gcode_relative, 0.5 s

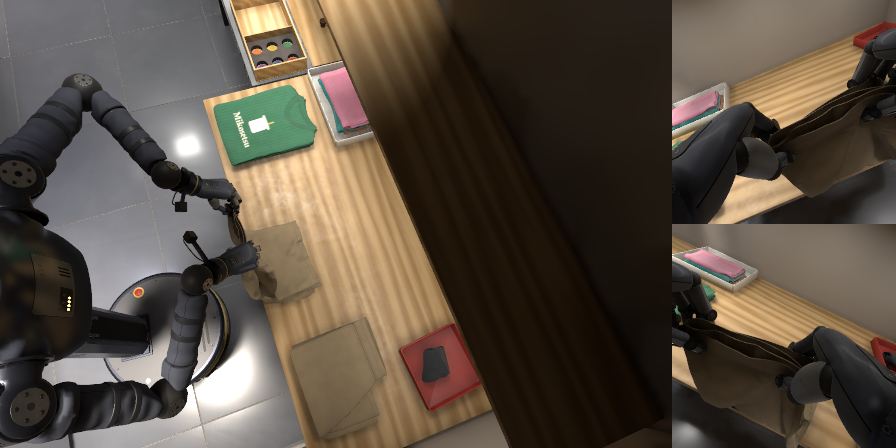R 489 67 1012, 3 35 -94, 98 16 9, 0, tips 14 44 122, 22 56 125, 3 57 125, -12 51 121, -27 53 109. L 471 188 1008, 10 -34 -93, -99 -9 -8, 0, tips 18 -43 123, 20 -58 126, 3 -52 124, -13 -49 122, -27 -51 109. Base. Camera 594 -261 2136, 15 29 -95, 97 -25 7

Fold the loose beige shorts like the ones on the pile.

T1 G91 G1 X39.6 Y4.0 Z-19.2 A-0.2 B1.4 C-0.2 S0.0
T2 G91 G1 X39.4 Y4.0 Z-18.6 A-0.2 B1.1 C-0.1 S0.0
